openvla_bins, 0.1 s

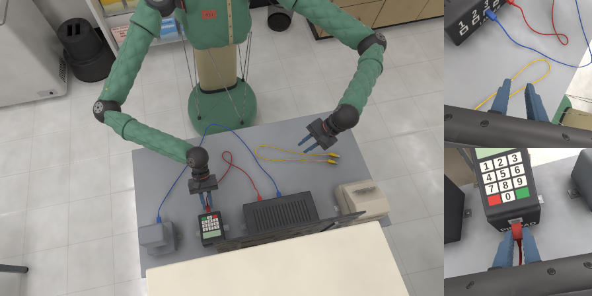R -58 230 1205, 17 93 34, -98 19 -4, 16. L 325 -5 1191, -50 50 71, -58 -80 16, 25. Base. Camera 2096, -5 -42 -91

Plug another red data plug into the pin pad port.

128 130 127 128 128 128 0 127 128 128 128 128 128 58 128 128 128
